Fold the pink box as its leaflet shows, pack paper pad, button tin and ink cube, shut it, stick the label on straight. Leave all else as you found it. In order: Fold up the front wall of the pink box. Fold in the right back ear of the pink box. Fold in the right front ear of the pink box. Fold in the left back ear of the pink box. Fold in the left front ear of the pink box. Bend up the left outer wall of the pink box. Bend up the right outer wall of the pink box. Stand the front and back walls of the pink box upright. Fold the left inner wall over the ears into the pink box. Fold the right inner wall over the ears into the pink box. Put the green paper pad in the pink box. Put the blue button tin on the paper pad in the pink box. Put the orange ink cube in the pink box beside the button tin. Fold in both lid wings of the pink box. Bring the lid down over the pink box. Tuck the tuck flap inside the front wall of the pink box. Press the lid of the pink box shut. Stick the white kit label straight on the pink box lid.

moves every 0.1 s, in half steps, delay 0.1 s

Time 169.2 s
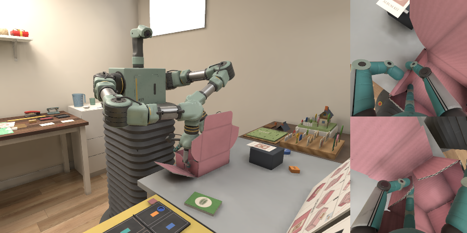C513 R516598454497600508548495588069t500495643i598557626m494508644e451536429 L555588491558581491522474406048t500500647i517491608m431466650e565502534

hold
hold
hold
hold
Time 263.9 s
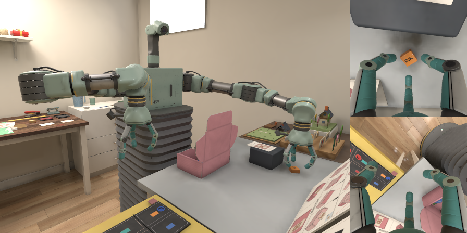C513 R469566421500600500551500586091t500422646i537522647m468521646e401512404 L632597458500600500522500598062t500539647i534481647m466481647e598528520

L495536509
L496528505
hold
hold
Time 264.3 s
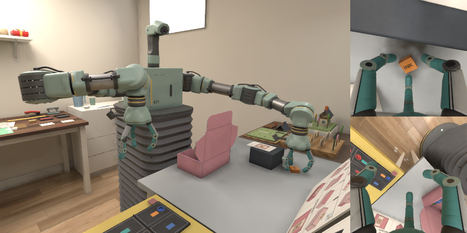C513 R469566421500600500551500586091t500422646i537522647m468521646e401512404 L631603459500600500516500599062t500539647i534481647m466481647e598532521

hold
hold
Lt500496500i496502500m504502500
Lt500488500i489506500m510506500
Lt500488500m510506500
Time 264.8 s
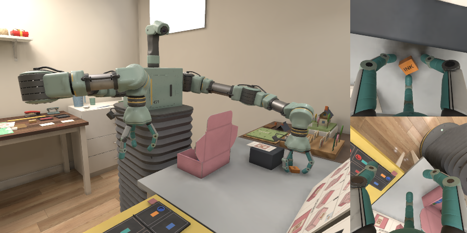C513 R469566421500600500551500586091t500422646i537522647m468521646e401512404 L631603459500600500516500599053t500534647i530483647m470483647e598532521

Lt500489500i490506500m510506500
Lt500496499i495503499m505503499
Lt500493497i490506496m510505496
Lt500490495i485508492m515508492
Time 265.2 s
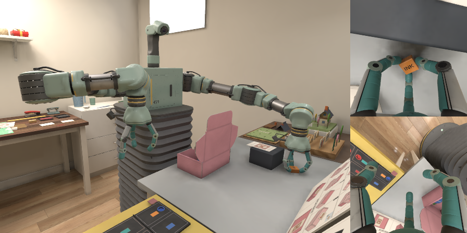C513 R469566421500600500551500586091t500422646i537522647m468521646e401512404 L631603459500600500516500599036t500525646i523487647m476487647e598532521

Lt500489495i484508492m516508492
Lt500490496m515508493
Lm515507494
hold
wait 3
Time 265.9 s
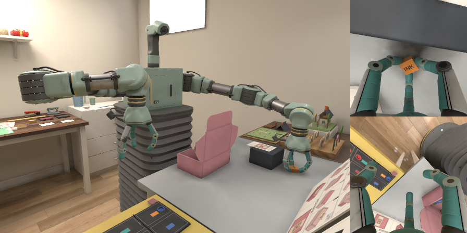C513 R469566421500600500551500586091t500422646i537522647m468521646e401512404 L631604459500600500516500599033t500523645i522488646m477488646e598532521

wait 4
L499474502
L499448502
L499414502
L497392503
L497376503
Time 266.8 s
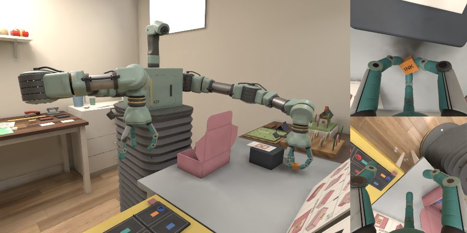C513 R469566421500600500551500586091t500422646i537522647m468521646e401512404 L631598459500600500516500599033t500523645i522488646m477488646e599529522

L496376505
L497406503i484506493
hold
hold
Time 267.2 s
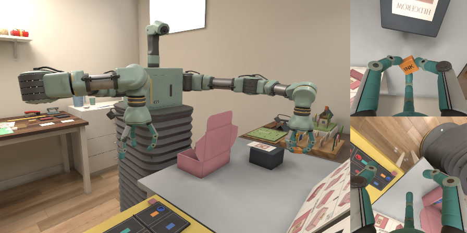C513 R469566421500600500551500586091t500422646i537522647m468521646e401512404 L631580459500600500516500599033t500523645i522488646m477488646e600518524

hold
hold
hold
L473496529500508500500t500491497m516506493
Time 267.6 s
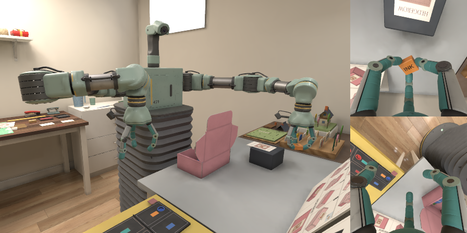C513 R469566421500600500551500586091t500422646i537522647m468521646e401512404 L631577459500600500516500599033t500523645i522488646m477488646e600517523

L449496556500516500500
L424496584500524500500
L408496601500528500500
L399496609499532502500
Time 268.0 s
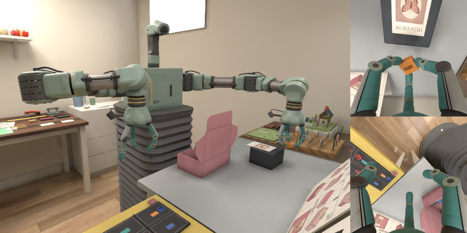C513 R469566421500600500551500586091t500422646i537522647m468521646e401512404 L623577467501600500524500597033t500523645i522488646m477488646e604516533

L394496611499532502500
L393496613501534503500
L391496612501534503500
L391496612501534503500
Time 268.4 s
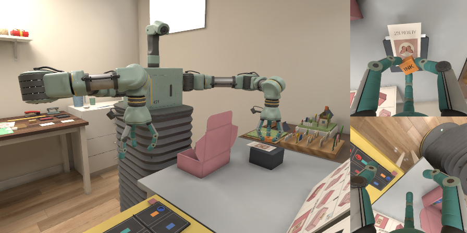C513 R469566421500600500551500586091t500422646i537522647m468521646e401512404 L608577484501600500541500591033t500523645i522488646m477488646e607517553

L391496612502534501500
L392496611502534501500
L389496606502534501500
L382498584501532503500
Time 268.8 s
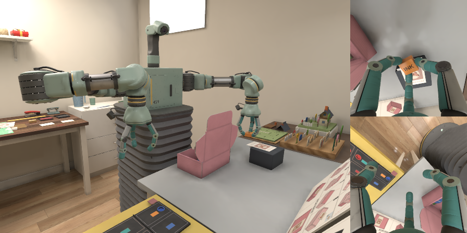C513 R469566421500600500551500586091t500422646i537522647m468521646e401512404 L589576503501600500559500581033t500523645i522488646m477488646e607517571

L373502553501528503500
L371506510499522502500
L376508467e507514388
L384510437500508500500e506512354
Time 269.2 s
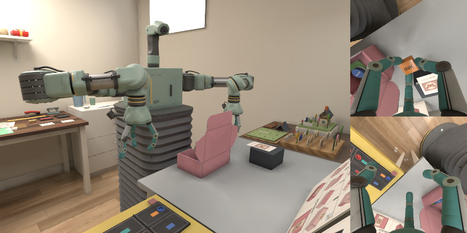C513 R469566421499600500551500586091t500422646i537522647m468521646e401512404 L570577508501600500569500572033t500523645i522488646m477488646e607519567

L394510416
L399512408
L401510402
L401510402499500502500
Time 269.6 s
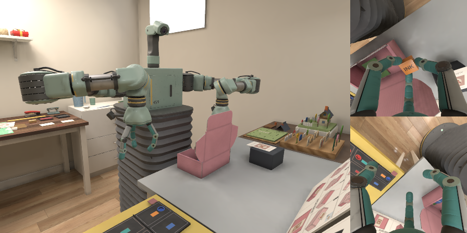C513 R469566421499600500551500586091t500422646i537522647m468521646e401513404 L556579496501600500570499571033t500523645i522488646m477488646e607521547

L403510403
L418508419m517506493
L446504447
hold
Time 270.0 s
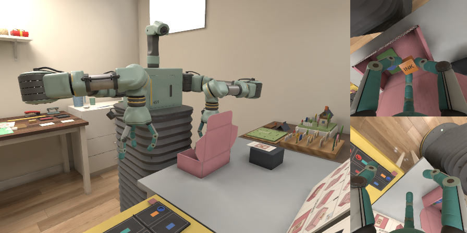C513 R469566421500600500551500586091t500422646i537522647m468521646e401513404 L541581482500600501570499571033t500523645i522488646m477488646e599524523

hold
hold
hold
hold
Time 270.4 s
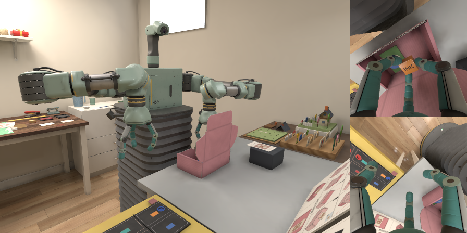C513 R469566421500600500551500586091t500422646i537522647m468521646e401513404 L539581480500600500570500571033t500523645i522488646m477488646e597525518

hold
hold
L501498503
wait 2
L505522498500502500500
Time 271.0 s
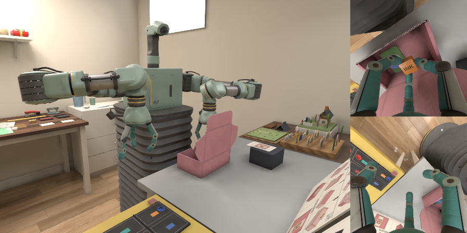C513 R469566421500600500551500586091t500422646i537522647m468521646e401513404 L539581480500600500570500571033t500523645i522488646m477488646e597525518

L508544494
L508568494500504500500
L507576498
L504578501
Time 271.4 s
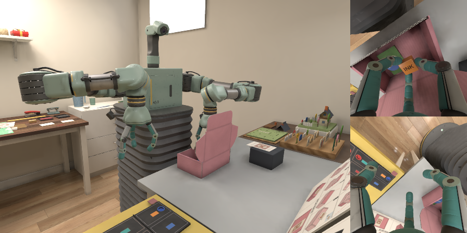C513 R469566421500600500551500586091t500422646i537522647m468521646e401513404 L540587479500600500571500571033t500523645i522488646m477487646e597528519

L501574503
L499562502i483506493m517506493
L499548502
L499530502
